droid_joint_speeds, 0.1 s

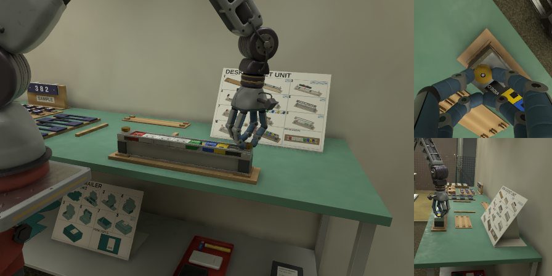R joints 52 34 104 6 43 166, 640 -422 98, 5 5 -100, -74 68 0, 19, tips 18 -17 147, 18 18 147, -18 5 142, -18 -6 142. Torso joints 392. Base. Camera -63 -524 322, 91 27 -30, 30 -95 4

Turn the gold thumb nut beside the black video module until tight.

[0.00, 0.00, -0.01, 0.00, 0.01, -0.08, 0.84, 0.000, 0.000, 0.000, 0.000, 0.013, -0.009, 0.000, 0.000, 0.000, 0.000, 0.000, 0.000, 0.000, 0.000, 0.000, 0.00]
